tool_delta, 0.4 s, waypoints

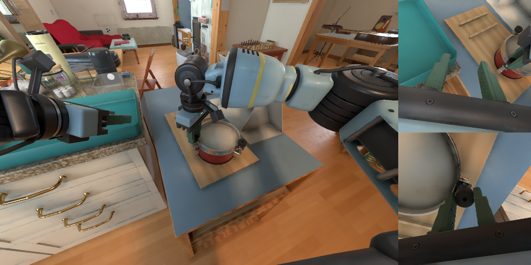R -16 328 320, -1 100 0, -52 0 -85, 27. L -206 206 272, 26 58 77, 95 0 -32, 43. Base. Head -8 44. Camera 455, 0 69 72, 100 0 0

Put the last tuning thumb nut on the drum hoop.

R500500504501501500473 L500500499500500500500 B500500500 E499500
